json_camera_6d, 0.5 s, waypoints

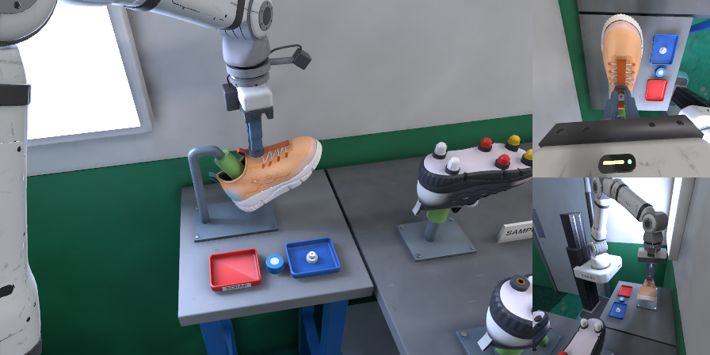R -20 -66 718, 6 77 63, 25 60 -76, 11. Camera 592, -5 -77 -63
{"arm": {"position": [-0.020, -0.066, 0.718], "rotation": [0.965, -0.204, 0.162, 0.254, 0.604, -0.756], "gripper": 0.011}}

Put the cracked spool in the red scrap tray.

{"arm": {"position": [-0.032, -0.070, 0.676], "rotation": [0.965, -0.200, 0.169, 0.257, 0.606, -0.753], "gripper": 0.007}}
